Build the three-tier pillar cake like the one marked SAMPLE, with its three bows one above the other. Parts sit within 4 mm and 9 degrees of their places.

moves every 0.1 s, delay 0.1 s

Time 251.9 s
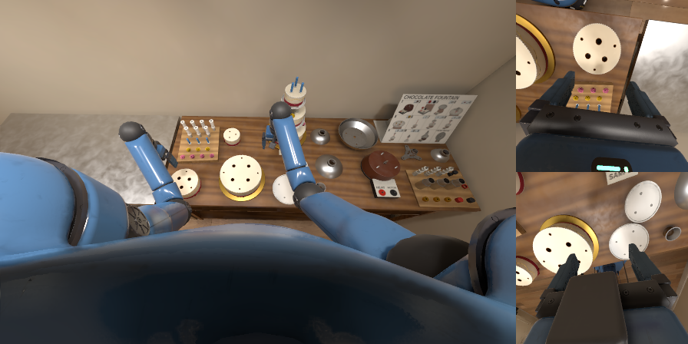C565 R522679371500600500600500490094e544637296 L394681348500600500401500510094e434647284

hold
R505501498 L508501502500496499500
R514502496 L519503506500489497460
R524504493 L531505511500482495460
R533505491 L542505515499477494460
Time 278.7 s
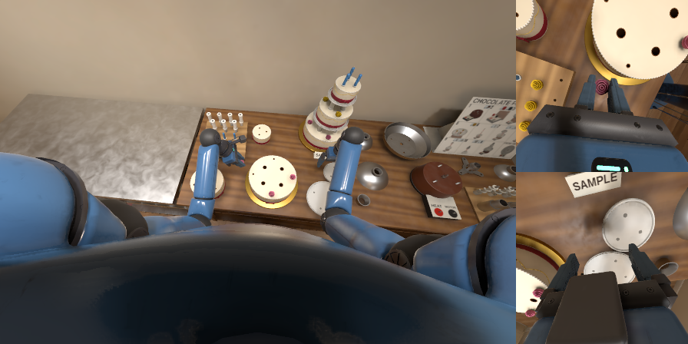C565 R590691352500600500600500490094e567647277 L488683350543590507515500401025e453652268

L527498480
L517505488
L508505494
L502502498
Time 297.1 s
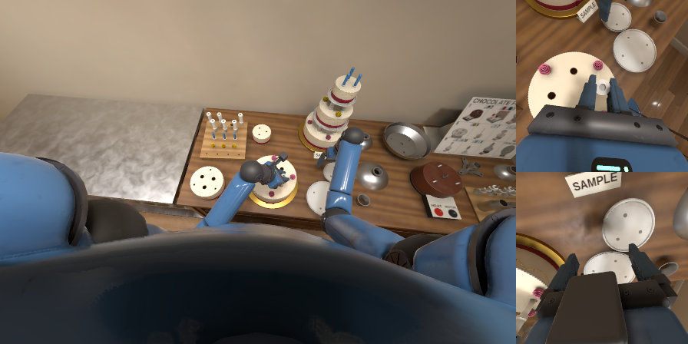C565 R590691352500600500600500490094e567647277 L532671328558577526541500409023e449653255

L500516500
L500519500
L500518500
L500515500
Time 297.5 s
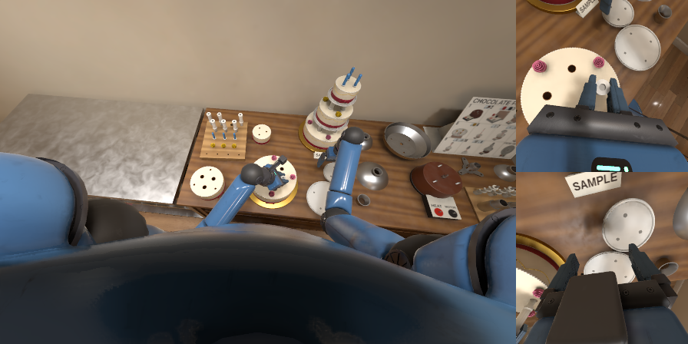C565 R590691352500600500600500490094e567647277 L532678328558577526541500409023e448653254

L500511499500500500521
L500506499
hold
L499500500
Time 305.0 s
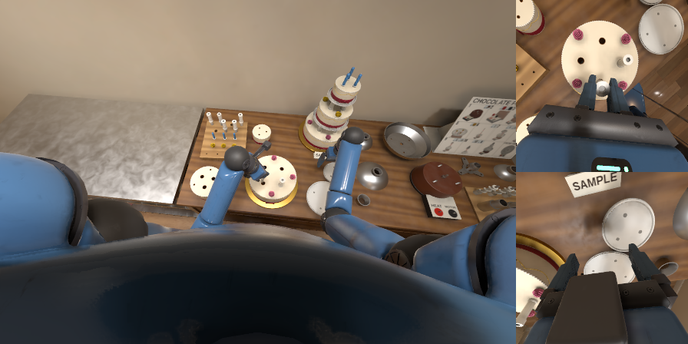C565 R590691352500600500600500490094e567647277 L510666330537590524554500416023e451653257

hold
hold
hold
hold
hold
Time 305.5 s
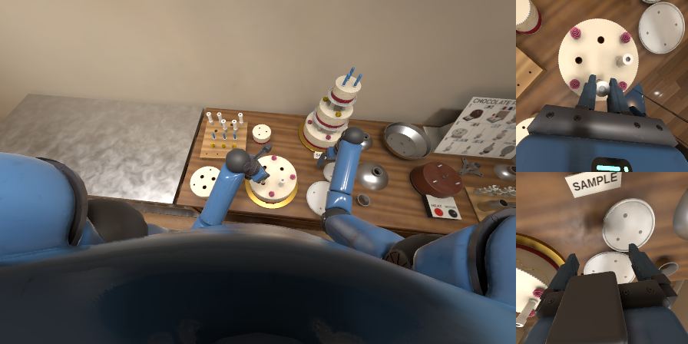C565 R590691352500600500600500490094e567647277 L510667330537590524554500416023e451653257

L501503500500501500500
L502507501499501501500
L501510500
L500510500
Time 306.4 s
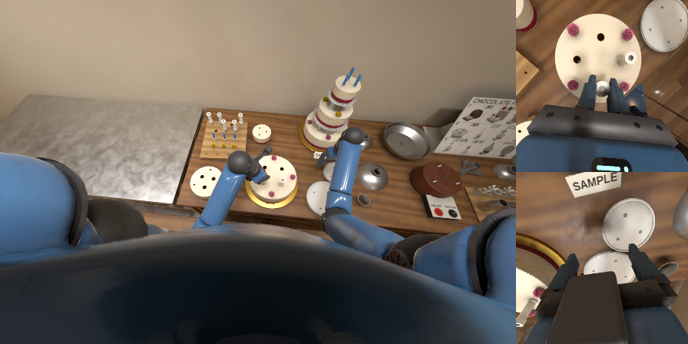C565 R590691352500600500600500490094e567647277 L510671331537590523553500415023e450653256

L500508500
L500516499
L500518499
L500518499
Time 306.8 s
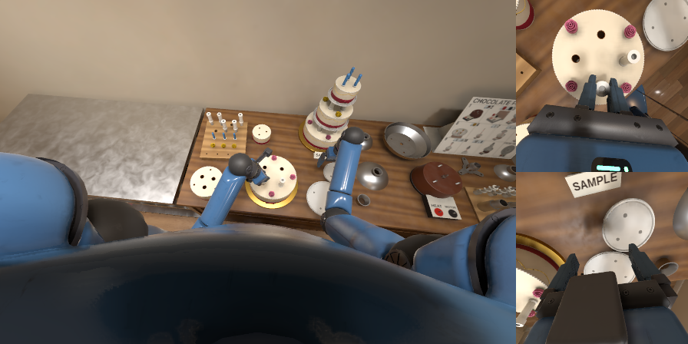C565 R590691352500600500600500490094e567647277 L510677330537590523553500415023e449653254

L500515500
L500512500501500500521
hold
hold
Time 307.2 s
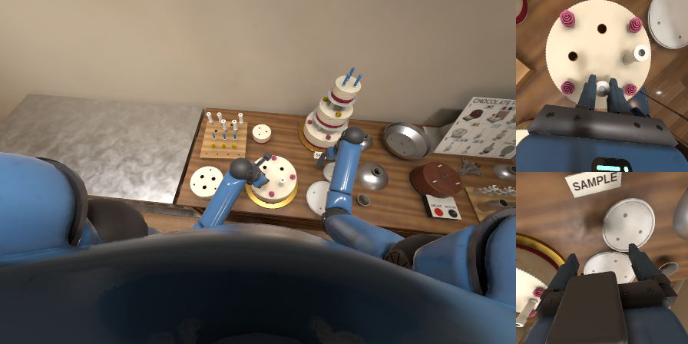C565 R590691352500600500600500490094e567647277 L510682330537590523553500415023e448653252

L500500500
hold
hold
L500497500
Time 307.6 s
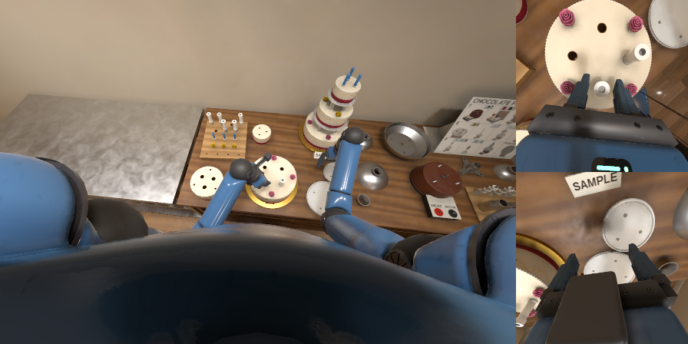C565 R590691352500600500600500490094e567647277 L510682330537590523553500415044e448653252

L500485500
L499472502
L494465510500498500500
L488465520500496500500
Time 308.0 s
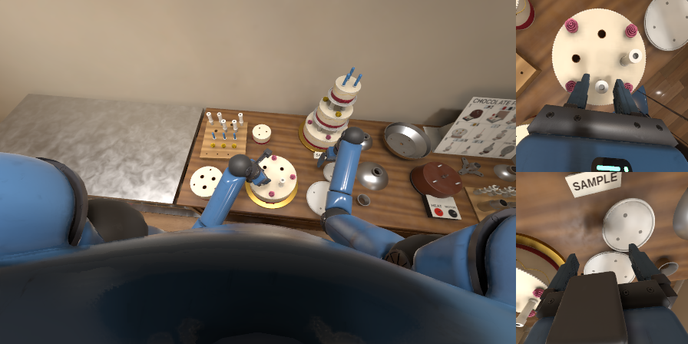C565 R590691352500600500600500490094e567647277 L510674331537590524554500416044e449653254

L481479533501494500500
L475494543502492500500
L471503547502490500500
L471505548502490499500
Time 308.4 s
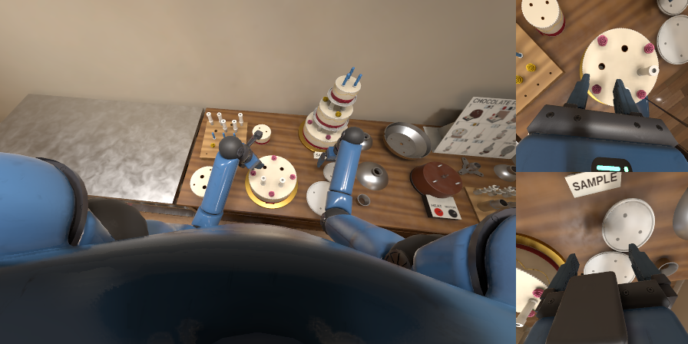C565 R590691352500600500600500490094e567647277 L499667349534589530564502423044e454652266

L472506549502490499500
L472506548503490499500
L472506548503490499500
L471506548503490499500
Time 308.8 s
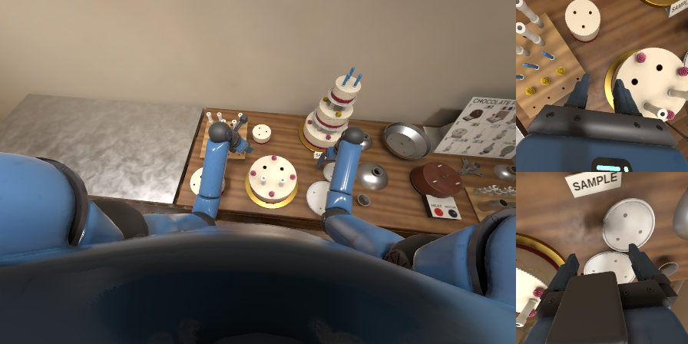C565 R590691352500600500600500490094e567647277 L487670370531588537574502433044e455651277

L471506548503490499500
L472506548503491499500
L472505549504491499500
L472505548504490498500
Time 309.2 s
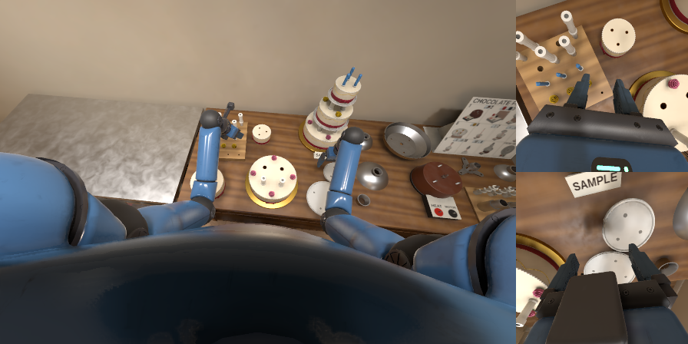C565 R590691352500600500600500490094e567647277 L475672389528586544582503443044e454648286

L472506548504490498500
L472506548503491498500
L472506548503491498500
L472506548504491497500
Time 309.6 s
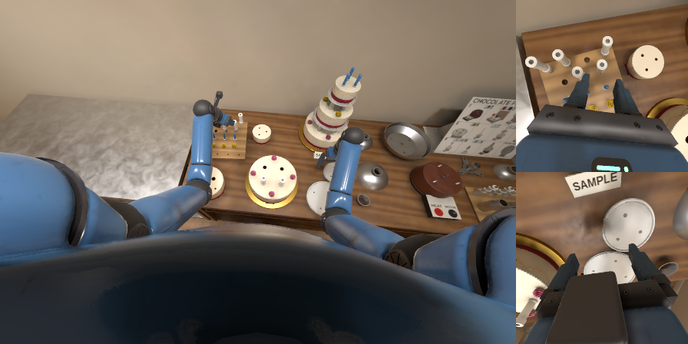C565 R590691352500600500600500490094e567647277 L463674410524583551589502455044e451642300

L472506548504491497500
L473507545504491497500
L480511534503493498500
L488514522502495499500
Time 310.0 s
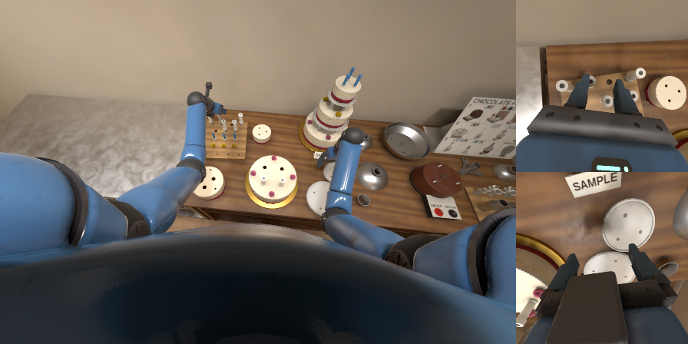C565 R590691352500600500600500490094e567647277 L451677430520579558594500467044e446632314

L495509510
L499503502
hold
hold
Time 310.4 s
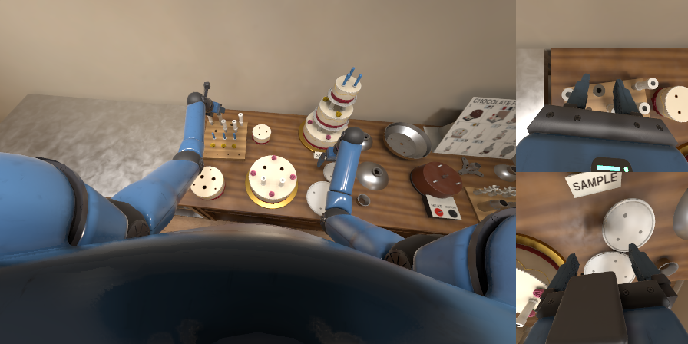C565 R590691352500600500600500490094e567647277 L448681434519578559595500469044e445627320

hold
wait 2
L499511499501500500500
L498521499
L498522499
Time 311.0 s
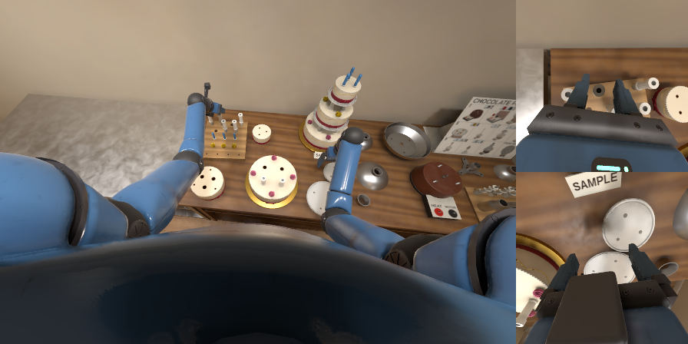C565 R590691352500600500600500490094e567647277 L448683434519578560595500469044e445628319

L499517500500500499474
L500511500
L500504500
hold
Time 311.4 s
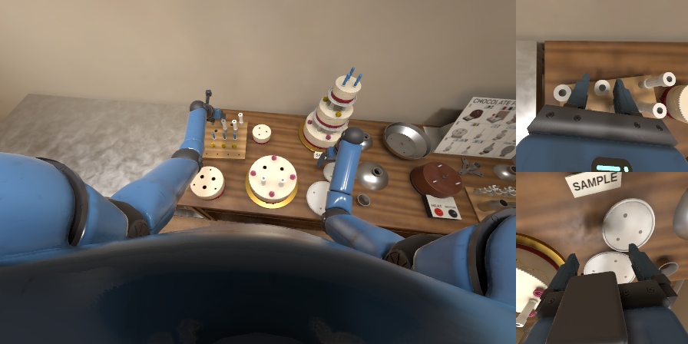C565 R590691352500600500600500490094e567647277 L448691433520578560595499469044e444626321

hold
hold
hold
hold
L500487500
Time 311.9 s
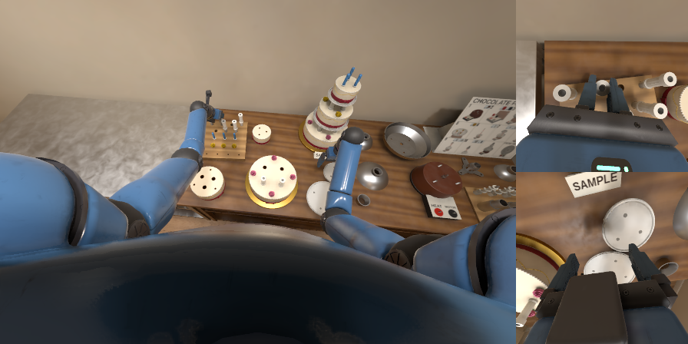C565 R590691352500600500600500490094e567647277 L448691433520578560595500469023e444626321

L501473499
L502462498
L505457497500501500500
L513454494500503501500
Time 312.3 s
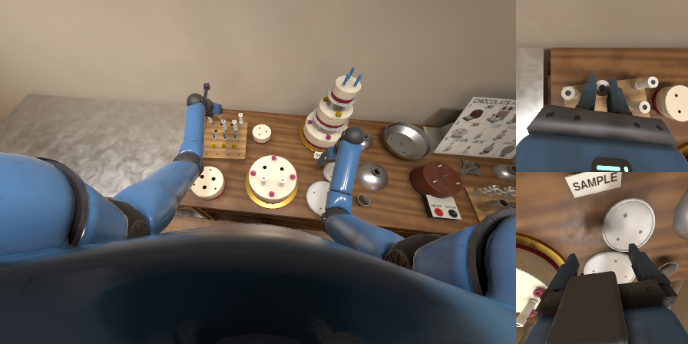C565 R590691352500600500600500490094e567647277 L449676433520578560595500469023e445629318

L522457491499505501500
L533466486498507500500
L541475482498509500500
L546485480499511501500
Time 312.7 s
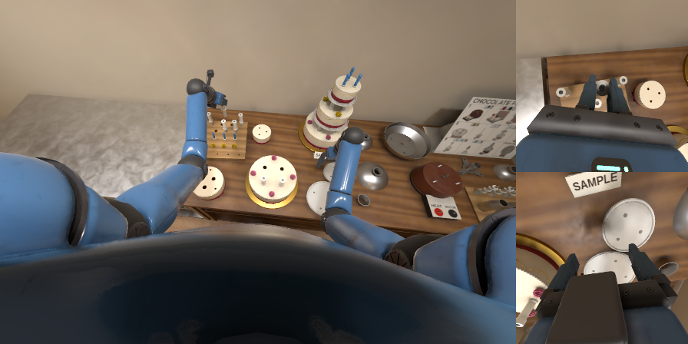C565 R590691352500600500600500490094e567647277 L460662428524579557592500462023e448630317

L548493478499511501500
L548498476499511500500
L547499474499511500500
L544500470499510500500
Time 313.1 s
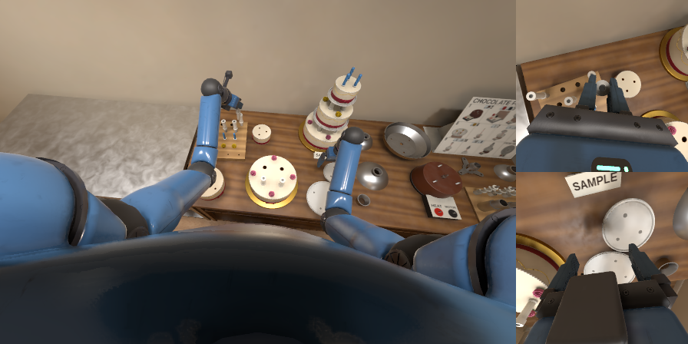C565 R590691352500600500600500490094e567647277 L483659417533580551584501445023e456635311

L541500467499510500500
L538499463500510499500
L536499460500509499500
L533500458500508499500
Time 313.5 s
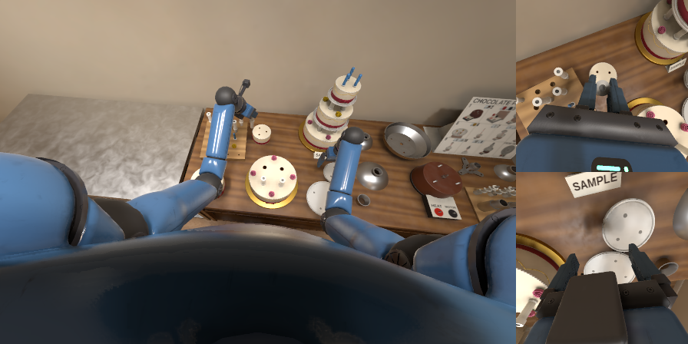C565 R590691352500600500600500490094e567647277 L500658401540580545575500434023e461640301

L530499457500507499500
L528499456500507499500
L528500456500507499500
L528500455500507499500
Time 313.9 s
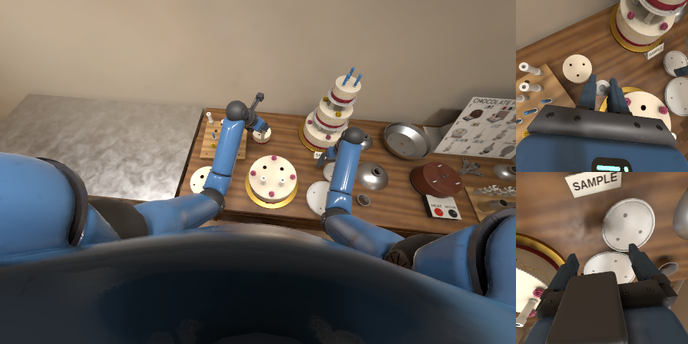C565 R590691352500600500600500490094e567647277 L513658382545579541568500426023e462646289

L528499455500508499500
L528499455501508499500
L527501456501507499500
L526506457501507499500
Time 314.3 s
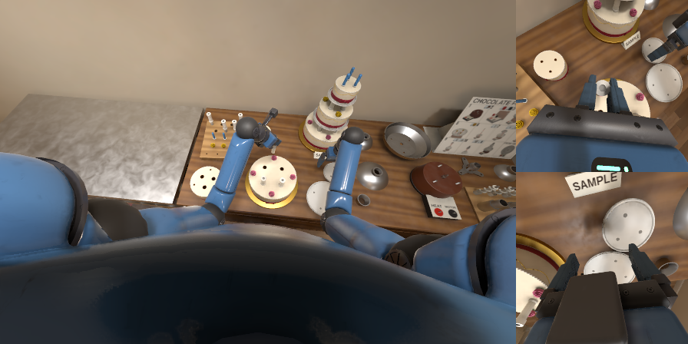C565 R590691352500600500600500490094e567647277 L526658362550578537559500419023e462650278

L524512461500506499500
L517518473500504499500
L509521487
L503514495500501500500
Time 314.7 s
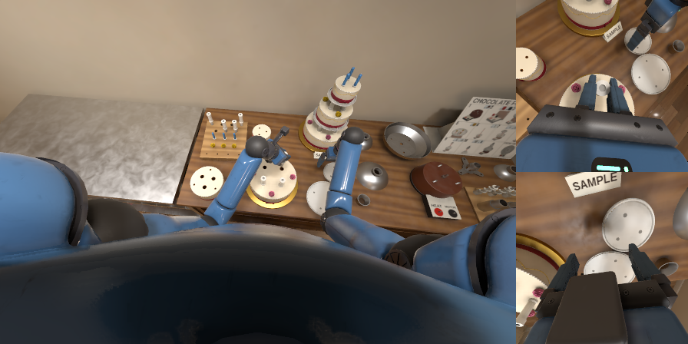C565 R590691352500600500600500490094e567647277 L533666350553578534554500416023e460651270

hold
hold
hold
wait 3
L500503502
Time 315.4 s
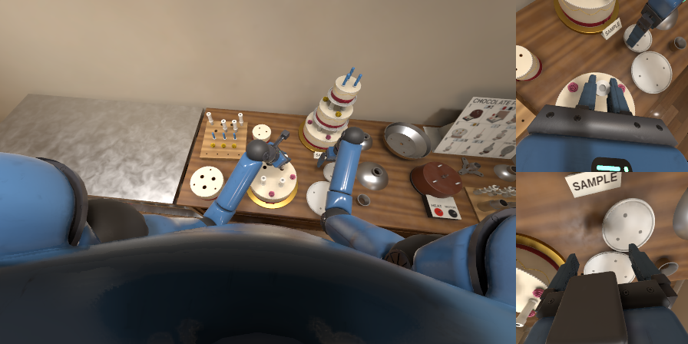C565 R590691352500600500600500490094e567647277 L534667349553578534554500416023e460651269

L501505502
L501505501
L500504500
L500505500
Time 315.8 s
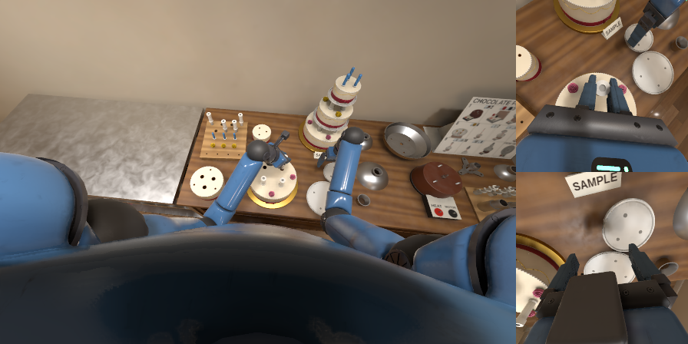C565 R590691352500600500600500490094e567647277 L534668350553578534554500416023e460651269

L500507500
hold
hold
hold
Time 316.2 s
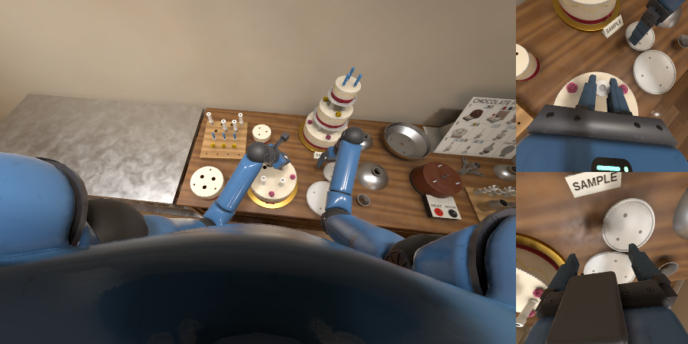C565 R590691352500600500600500490094e567647277 L534671350553578534554500416023e459652269

L500508500
L500517500
L499519500
L499517500
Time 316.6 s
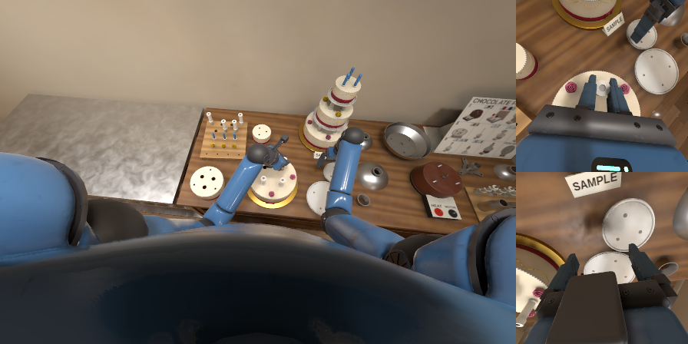C565 R590691352500600500600500490094e567647277 L534676350553578534554500416023e458652267

L500515500
L500513499500500500521
L500507499
hold
